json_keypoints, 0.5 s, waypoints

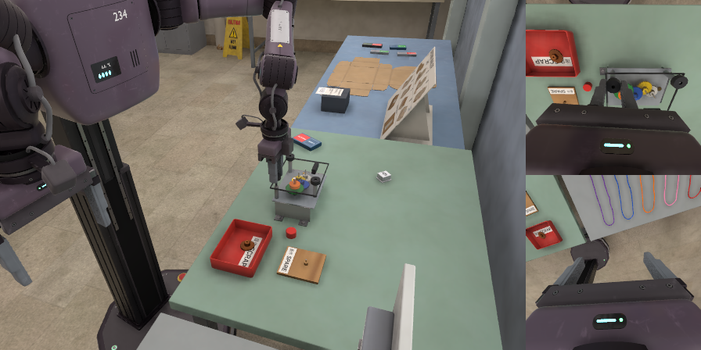R 417 -358 360, 0 0 -100, 0 -100 0, 110. L 410 193 127, 0 0 -100, -13 99 0, 25. Base. Camera 845 -512 711, -46 68 -58, 85 53 -5
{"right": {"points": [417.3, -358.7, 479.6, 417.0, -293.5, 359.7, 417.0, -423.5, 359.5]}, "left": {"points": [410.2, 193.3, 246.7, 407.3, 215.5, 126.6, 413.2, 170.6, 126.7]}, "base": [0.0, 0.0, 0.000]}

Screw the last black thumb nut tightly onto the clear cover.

{"right": {"points": [417.2, -358.7, 479.6, 416.9, -293.5, 359.7, 417.0, -423.5, 359.6]}, "left": {"points": [411.4, 192.0, 240.5, 410.2, 201.6, 120.5, 412.8, 181.8, 120.5]}, "base": [0.0, -0.1, 0.000]}
